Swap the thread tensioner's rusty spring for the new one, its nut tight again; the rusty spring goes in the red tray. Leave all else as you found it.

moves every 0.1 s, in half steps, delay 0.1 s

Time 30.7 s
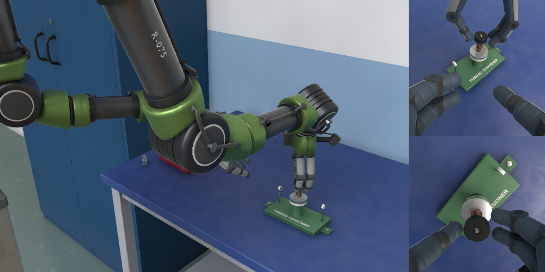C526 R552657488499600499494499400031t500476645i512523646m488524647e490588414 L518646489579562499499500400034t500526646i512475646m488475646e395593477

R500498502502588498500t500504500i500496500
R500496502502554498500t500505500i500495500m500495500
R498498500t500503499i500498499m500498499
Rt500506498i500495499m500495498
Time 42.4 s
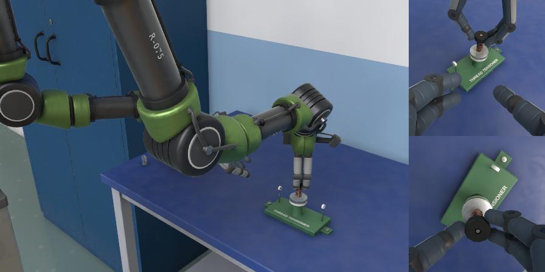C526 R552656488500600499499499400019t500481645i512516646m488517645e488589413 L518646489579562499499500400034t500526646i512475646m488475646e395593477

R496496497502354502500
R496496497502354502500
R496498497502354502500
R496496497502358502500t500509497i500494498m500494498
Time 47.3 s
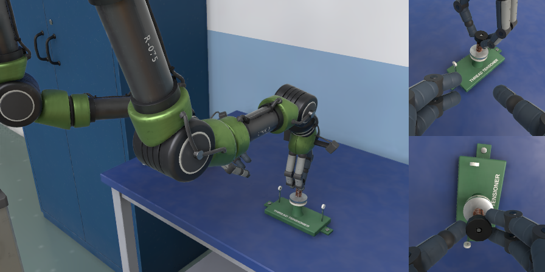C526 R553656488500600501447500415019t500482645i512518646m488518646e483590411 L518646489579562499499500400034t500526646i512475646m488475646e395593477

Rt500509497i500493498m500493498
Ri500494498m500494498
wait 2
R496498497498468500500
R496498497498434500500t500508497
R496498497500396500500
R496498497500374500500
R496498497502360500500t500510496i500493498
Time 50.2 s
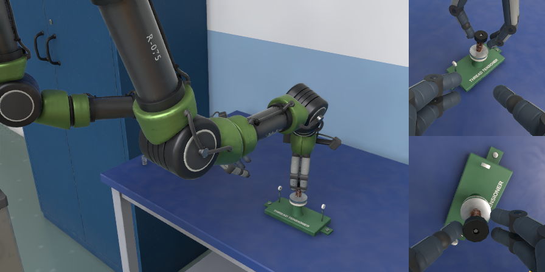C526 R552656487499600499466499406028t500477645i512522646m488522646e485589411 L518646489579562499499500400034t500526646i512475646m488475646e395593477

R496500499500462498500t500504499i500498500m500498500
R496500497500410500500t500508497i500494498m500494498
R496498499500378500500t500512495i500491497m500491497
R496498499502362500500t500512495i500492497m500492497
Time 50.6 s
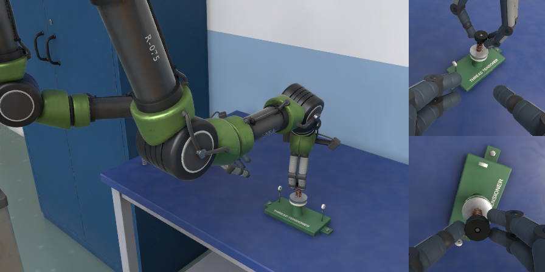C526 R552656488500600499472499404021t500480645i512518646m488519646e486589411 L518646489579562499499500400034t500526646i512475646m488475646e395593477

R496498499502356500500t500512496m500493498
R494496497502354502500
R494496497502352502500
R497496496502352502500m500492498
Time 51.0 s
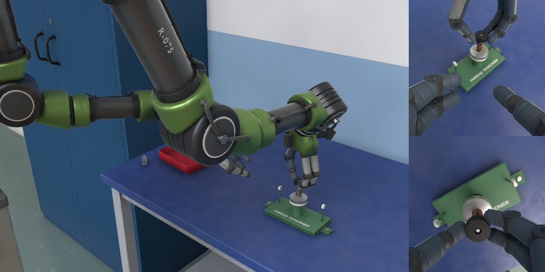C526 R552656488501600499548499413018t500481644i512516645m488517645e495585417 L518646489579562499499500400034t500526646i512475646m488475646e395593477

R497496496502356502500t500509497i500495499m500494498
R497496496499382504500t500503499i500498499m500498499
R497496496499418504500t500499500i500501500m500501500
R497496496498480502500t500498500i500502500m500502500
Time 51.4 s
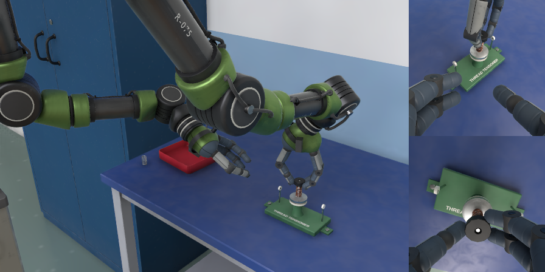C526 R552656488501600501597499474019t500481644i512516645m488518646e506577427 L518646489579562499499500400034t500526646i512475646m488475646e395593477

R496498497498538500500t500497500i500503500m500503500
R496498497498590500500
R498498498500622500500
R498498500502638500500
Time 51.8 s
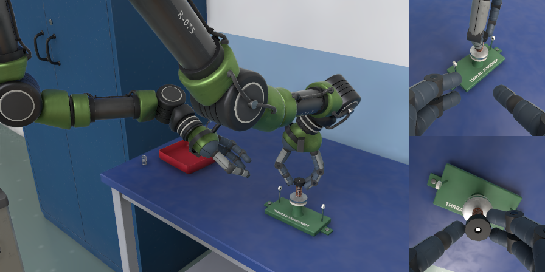C526 R552656487500600499595500468025t500478645i512519645m488520646e505577427 L518646489579562499499500400034t500526646i512475646m488475646e395593477

R498498500502644500500
R498498502502644500500t500499500i500502500m500501500
R500496502502644500500
R500496502502642500500
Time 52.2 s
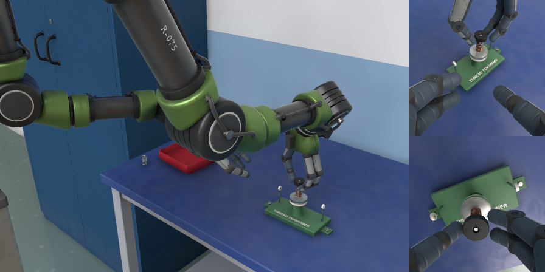C526 R552656487500600499543499410026t500477645i512520645m488521646e495585417 L518646489579562499499500400034t500526646i512475646m488475646e395593477

R500496500502640498500t500501501i500500501m500500501
R498498502502616498500t500503501i500498501m500497501
R498498502502586498500i500497501
R499498504502552498500t500501500i500501500m500500501
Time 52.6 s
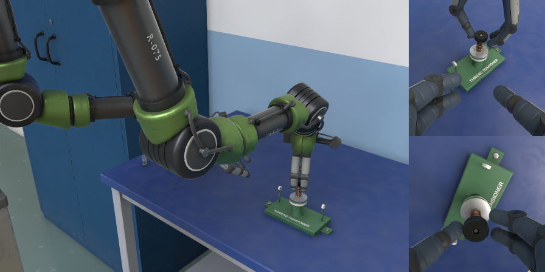C526 R552656487499600499467499406027t500477645i512521646m488522646e485589411 L518646489579562499499500400034t500526646i512475646m488475646e395593477

Rt500505498i500497499m500497499
R498498500t500510497i500493498m500493498
Rt500513495i500489497m500490496
hold
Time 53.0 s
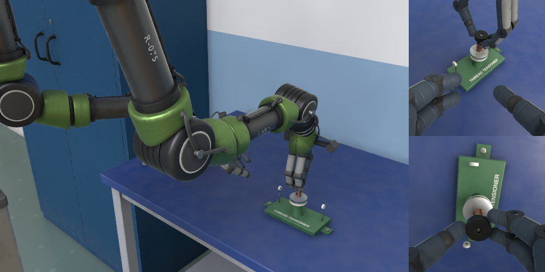C526 R553656488500600500447500415020t500481645i512519646m488518646e484590411 L518646489579562499499500400034t500526646i512475646m488475646e395593477

Rt500511496m500492498
R498496498500490500500m500493498
R496498497500466500500
R496498497500436500500
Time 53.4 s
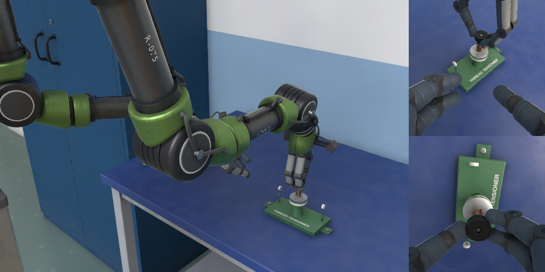C526 R552656488500600500447500415018t500482644i512518646m488516646e484590411 L518646489579562499499500400034t500526646i512475646m488475646e395593477

R496498497500410500500
R496498497502392500500
R496498497502382500500
R496498497502378500500
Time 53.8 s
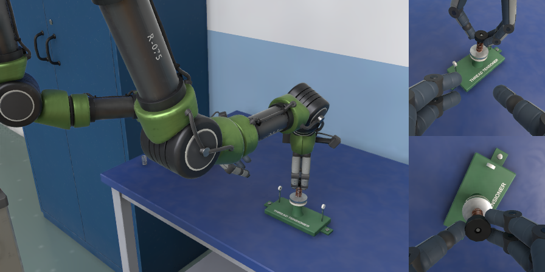C526 R552656488500600499487499401018t500482644i512517646m488516646e487589412 L518646489579562499499500400034t500526646i512475646m488475646e395593477

R496496497502378500500
R496498497502378502500
R496498497502378502500
R496496497502388502500
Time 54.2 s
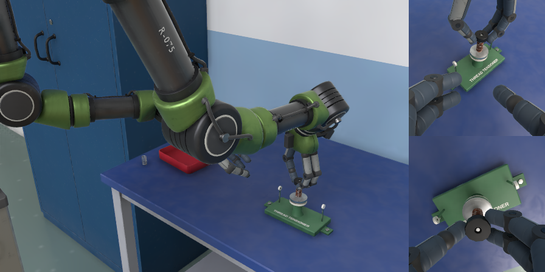C526 R552656488501600500553499415018t500482644i512517646m488516646e496585418 L518646489579562499499500400034t500526646i512475646m488475646e395593477

R496496497500412502500
R496496497500436502500
R497494496500454502500
R497492496500468502500
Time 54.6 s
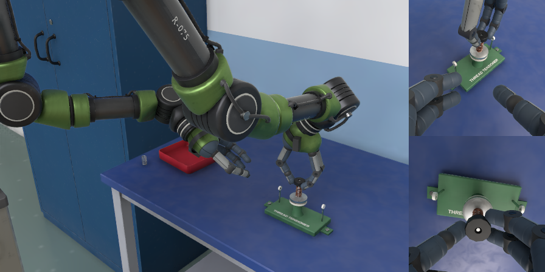C526 R552656488500600500589500455018t500482644i512517646m488516646e504579425 L518646489579562499499500400034t500526646i512475646m488475646e395593477

R496492497500480500500
hold
hold
hold
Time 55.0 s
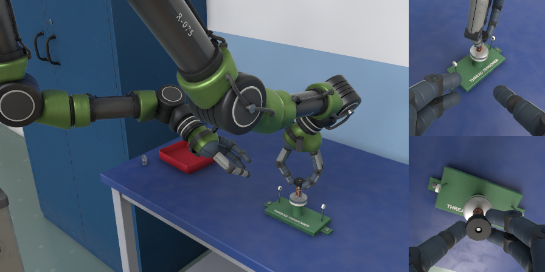C526 R552656488500600500595500469018t500482644i512518646m488516646e505578427 L518646489579562499499500400034t500526646i512475646m488475646e395593477

R498496498500504500500t500509497i500492497m500495498
R498498498500506500500t500504499i500497499m500498499
R498498498500510500500t500499500i500501500m500501500
R498498498500518500500t500498500i500502500m500502500
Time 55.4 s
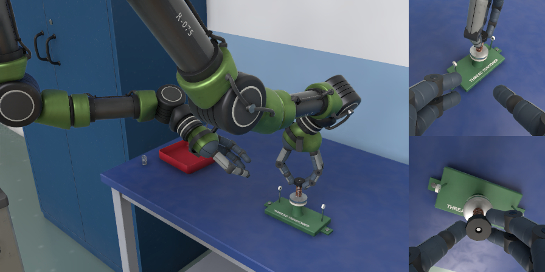C526 R552656488500600500595500467019t500482645i512518646m488517646e505577427 L518646489579562499499500400034t500526646i512475646m488475646e395593477

R498498498500538500500t500497500i500503500m500503500
R498498498500562500500t500496500i500504500m500504500
R498500498500588500500i500503500m500503500
R500498500500606500500m500503500
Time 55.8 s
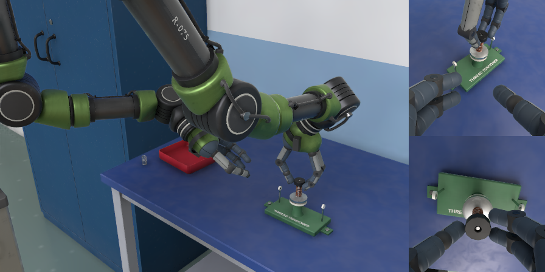C526 R552656487500600500584500446026t500478645i512522646m488521646e503580424 L518646489579562499499500400034t500526646i512475646m488475646e395593477

R498498500500616500500t500499500i500501500m500502500
R498498502502618500500t500499500i500501500m500502500
R498498502502620500500t500498500
R498498500502620500500i500501500
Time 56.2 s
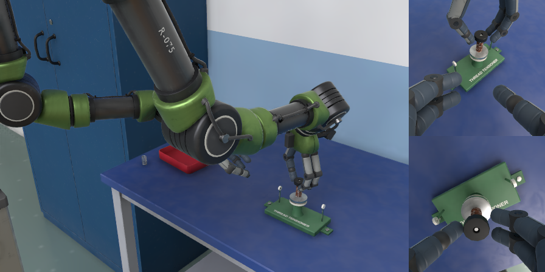C526 R552656487499600499534500406030t500476645i512523646m488523646e495585417 L518646489579562499499500400034t500526646i512475646m488475646e395593477

R500498500500620500500
R500498500500616498500t500503500i500496500m500497500
R500496502502596498500m500496500
R498498502502564498500t500507500i500495500
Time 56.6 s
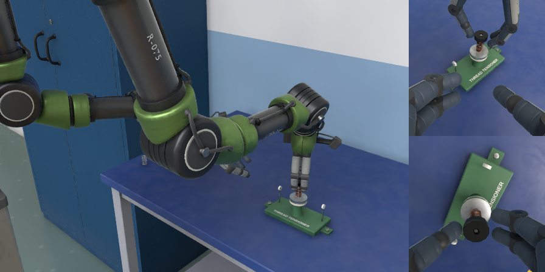C526 R552656487499600499468499405029t500476645i512522646m488522646e486589412 L518646489579562499499500400034t500526646i512475646m488475646e395593477

R498498502502512498500t500504500i500495500m500496500
R496498499500464500500t500499500i500495500m500496500
R496498497500422500500i500496500m500496500
R496498499500398500500t500498500i500501500m500496500
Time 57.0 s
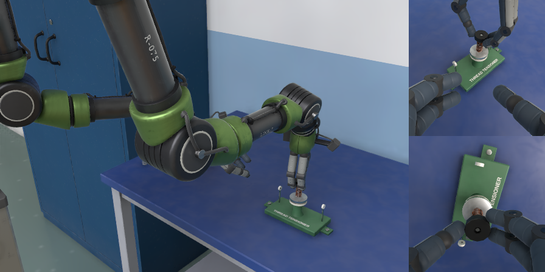C526 R552656488499600500462499407022t500478645i512518647m488518646e484590411 L518646489579562499499500400034t500526646i512475646m488475646e395593477

R498498500502386500500t500505499i500497499m500499500
R498498502502382500500t500509498i500495498m500497499
R498498500502380500500t500512496i500492497m500495497
R498498500502380500500t500512496i500492497m500493497
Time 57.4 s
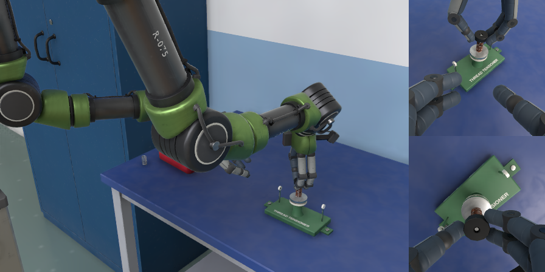C526 R552656488500600499525499403019t500480645i512516646m488516646e491587414 L518646489579562499499500400034t500526646i512475646m488475646e395593477

R496496497502380500500t500509497m500494498
R496496497502384502500t500510497i500492497m500493498
R496496497502404502500i500491497
R496496499500430502500t500507498i500494498m500496499
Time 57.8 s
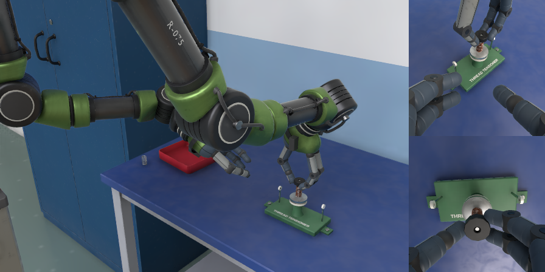C526 R552656487500600500580500440018t500481644i512516646m488515646e500582421 L518646489579562499499500400034t500526646i512475646m488475646e395593477

R496494499500452500500
R496492499500464500500
R496492497500478500500i500493498m500495498
Rm500494498
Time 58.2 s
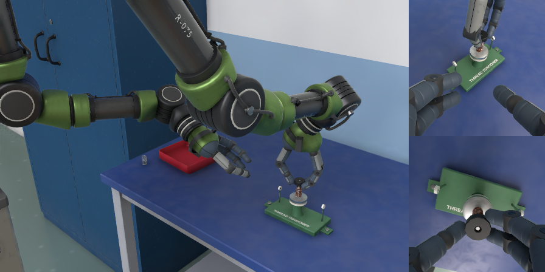C526 R552656487500600500594500466018t500481645i512517646m488516646e505578426 L518646489579562499499500400034t500526646i512475646m488475646e395593477

Rt500508497i500491497m500493497
Rt500509497i500490496m500492497
R498494500500500500500t500510497i500489496
hold
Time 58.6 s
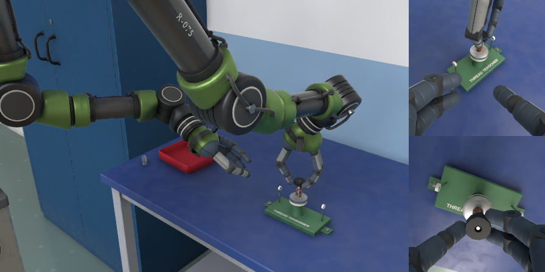C526 R552656487499600500595501469018t500482645i512517646m488516646e505578427 L518646489579562499499500400034t500526646i512475646m488475646e395593477

Rm500492497
hold
R498494500500502500500t500505498i500495498m500496498
R498498498500504500500t500500499i500500501m500500501
R498498498500506500500t500498500i500502500m500501500
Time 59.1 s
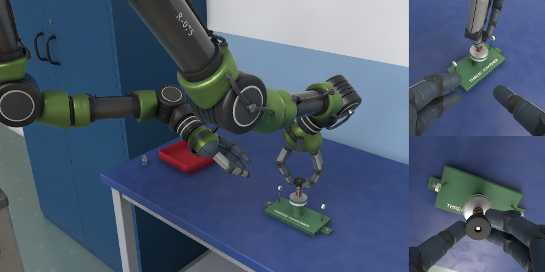C526 R552656487499600500595501468018t500481645i512517646m488517646e505577427 L518646489579562499499500400034t500526646i512475646m488475646e395593477

R496498497500512500500t500497500i500503500m500503500
R496500499500526500500t500497500i500504499m500504499
R498500500500550500500t500496500i500506500m500506500
R500500500500576500500i500506500
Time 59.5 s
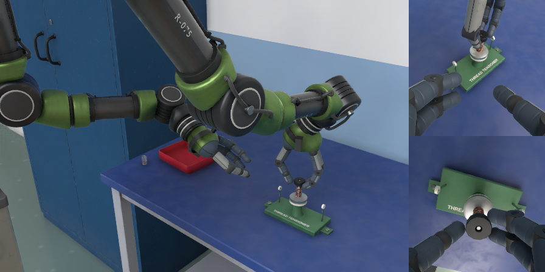C526 R552656488499600500591501459025t500478645i512520646m488520646e505578426 L518646489579562499499500400034t500526646i512475646m488475646e395593477

R500498498500598500500i500503500
R498498500500610500500
R498498500500616500500
R498498500500620500500
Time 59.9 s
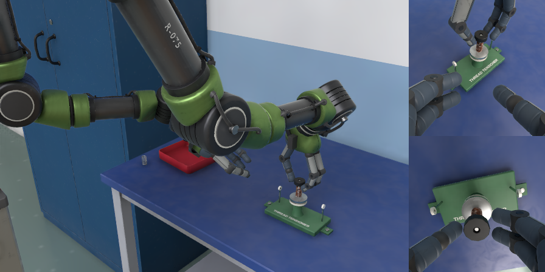C526 R552656487499600499557500418031t500476645i512524646m488524646e498583420 L518646489579562499499500400034t500526646i512475646m488475646e395593477

R498498500500620498500
R498498500500622498500
R498498500502620498500
R500496502502606498500t500504500i500495500m500496500
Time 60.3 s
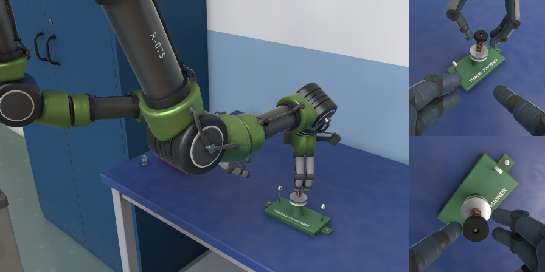C526 R552656487499600499491499400031t500475645i512524646m488524646e489588413 L518646489579562499499500400034t500526646i512475646m488475646e395593477

R500498502502582498500
R498496502502538498500m500496500
R496500499502488500500t500504500i500495500m500496500
R496498499500442500500i500495500m500496500
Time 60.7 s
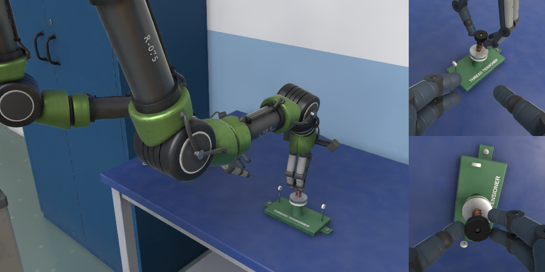C526 R552656488500600500452500412024t500479645i512520646m488520646e484590411 L518646489579562499499500400034t500526646i512475646m488475646e395593477

R496498499500408500500t500499500m500496500
R496498499500390500500t500502500i500499500m500499500
R496498499502382500500t500507497i500496498m500496498
R496498499502380500500t500513495i500493497m500494497
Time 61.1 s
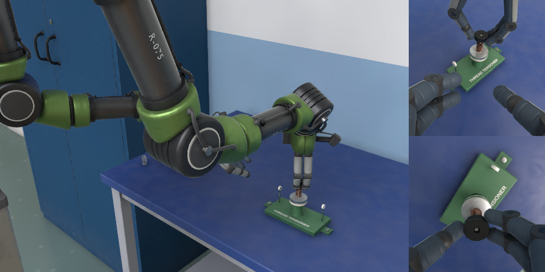C526 R552656487500600499500499400020t500479645i512516647m488517647e487589412 L518646489579562499499500400034t500526646i512475646m488475646e395593477

R496498499502380500500t500513495m500493497
R496498497502380500500i500492497m500493498
R496496497502380500500
R496496497500394502500
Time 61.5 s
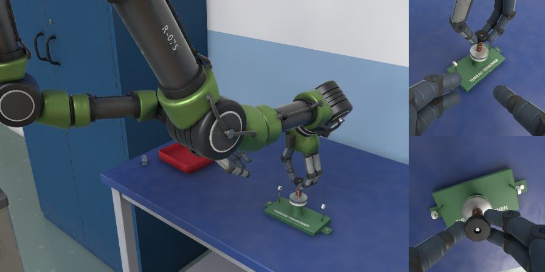C526 R552656488500600500563500423017t500482644i512516646m488516646e496584418 L518646489579562499499500400034t500526646i512475646m488475646e395593477

R496496497500418502500
R496496497500442502500
R496494497500458500500
R496492497500472500500
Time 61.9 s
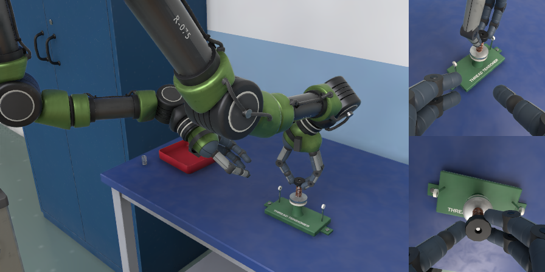C526 R552656488500600500591500459017t500482644i512516646m488517646e504579425 L518646489579562499499500400034t500526646i512475646m488475646e395593477

hold
hold
R498496498500498500500
hold
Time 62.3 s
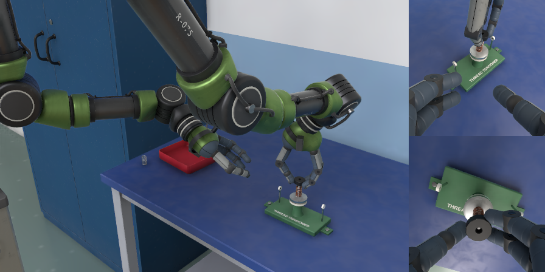C526 R552655487500600500595501468017t500483644i512516646m488517646e505578426 L518646489579562499499500400034t500526646i512475646m488475646e395593477

hold
R498492498t500509497i500491497m500491497
R498486498
R498478498
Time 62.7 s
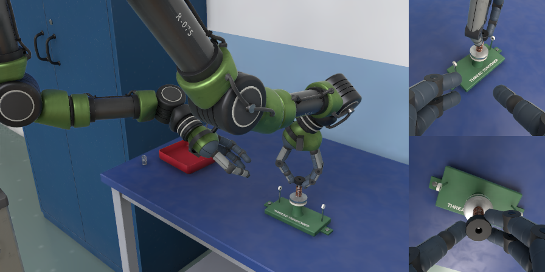C526 R552655487499600500595501469017t500482644i512516646m488517646e505578427 L518646489579562499499500400034t500526646i512475646m488475646e395593477

R498474498
R498472498
R500474498
R505482493500506500500
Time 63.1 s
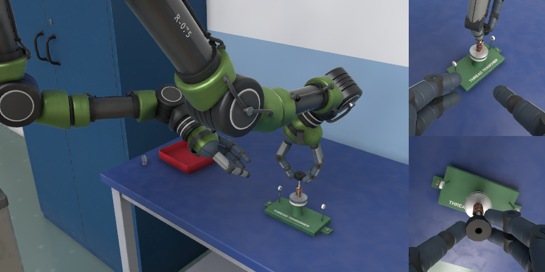C526 R552651487500600500595500469017t500482644i512516646m488517646e504578426 L518646489579562499499500400034t500526646i512475646m488475646e395593477

R512488483500510500500 L500500498
R522494471500518500500 L512506498499500504500
R529494461500524500500 L531512496501500508500
R539494449500532500500 L553522495500500512500
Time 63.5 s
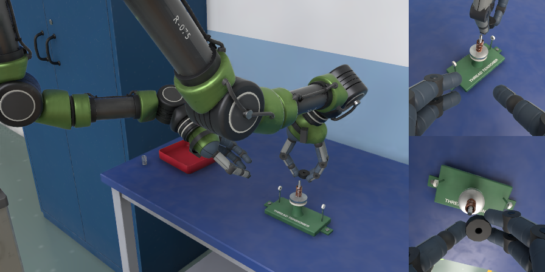C526 R554649484500600500593500462017t500482644i512516646m488517646e504579424 L519647489578562499499500400034t500526646i512475646m488475646e396593477

R548492440500538500500 L571528493500500516500
R556494431500544500500 L582534493499498520500
R560494427500546500500 L586534491501498520500
R558492429498544500500 L582532493501498520500
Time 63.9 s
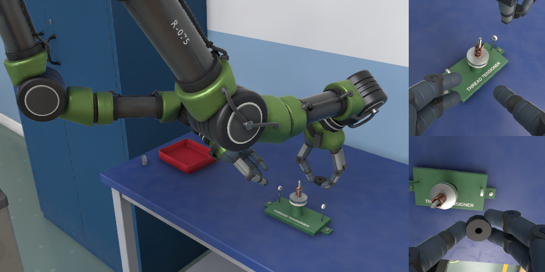C526 R562648475499600500582501443017t500482644i512516646m488517646e505581419 L530652488572569499499500400034t500526646i512475646m488475646e408592481

R553492434498542500500 L573530494502500518500
R544492443498536500500 L561524496500500514500
R535494452500530498500 L549520496
R525494465500522498500 L541516497
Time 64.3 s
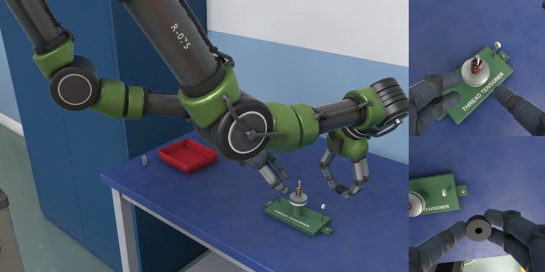C526 R572647464499600500567501426017t500482644i512516646m488517646e506582413 L543657487565576500500500400034t500526646i512475646m488475646e425588484

R518496474500516498500 L536516499
L534514500
L528512500
L518508500
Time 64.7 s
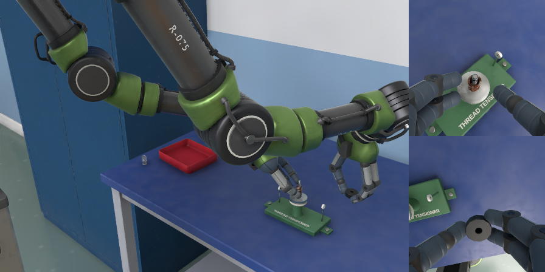C526 R575647460500600500560500420017t500482644i512516646m488517646e507582411 L549660487564577500500500400034t500526646i512475646m488475646e435584486

hold
hold
hold
hold
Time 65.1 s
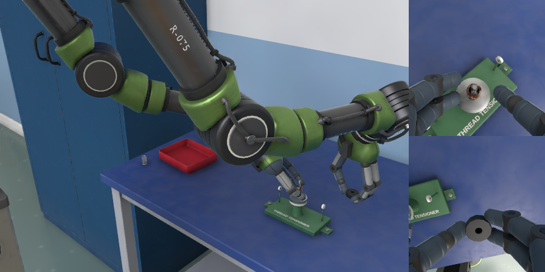C526 R575647460500600500560500420017t500482644i512516646m488517646e507582410 L551661487564577500500500400034t500526646i512475646m488475646e439582487

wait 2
R498498502
L496496501
hold
R498496502
hold
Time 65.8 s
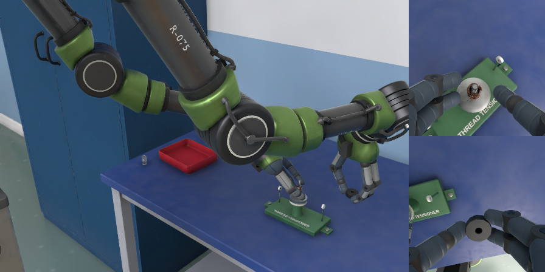C526 R575647460500600500560500420017t500482644i512516646m488517646e507582411 L551661487564577500500500400034t500526646i512475646m488475646e439582487

L498498500
Rt500509498m500490496
Lt500495500i500504500m500504500
R496498499 L500498500
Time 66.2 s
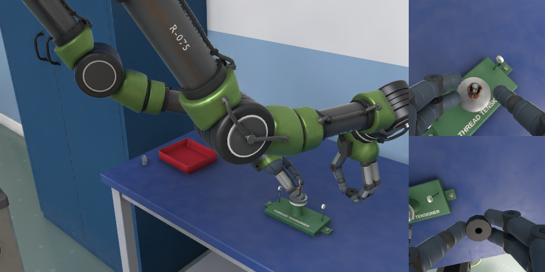C526 R575647460500600500560500420017t500482644i512516646m488517646e507582411 L551661487564577500500500400034t500526646i512475646m488475646e439582487

Lt500495500i500504500m500504500
Lt500495500i500504500m500504500
Lt500495500i500504500m500504500
Lt500495500i500504500m500504500
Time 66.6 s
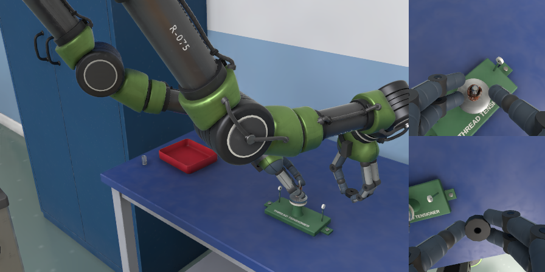C526 R575647460500600500560500420017t500482645i512516646m488516646e507582411 L552661487564577500500500400024t500521646i512480646m488480646e439581487

Lt500495500i500504500m500504500
Lt500495500i500504500m500504500
Lt500495500i500504500m500504500
Lt500496500i500504500m500504500
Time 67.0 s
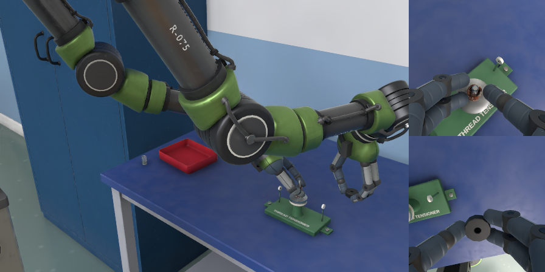C526 R575647460500600500560500420017t500482645i512516646m488516646e507582411 L552661487564577500500500400013t500515646i512484646m488484646e439581487

Lt500499500i500504500m500499500
Lt500498499i500501500m500501500
Lt500495498i500502499m500503499
Li500501499
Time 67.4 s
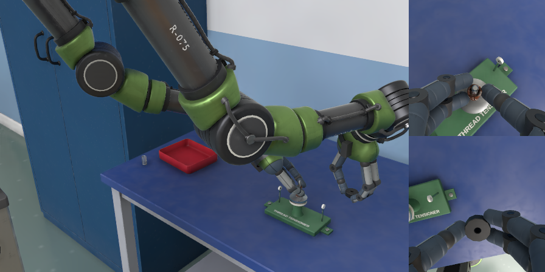C526 R575647460500600500560500420017t500482645i512516646m488516646e507582411 L552661487564577500500500400010t500513646i512487647m488485647e439581487

hold
Lt500497499m500504499
L496494501
L496486501
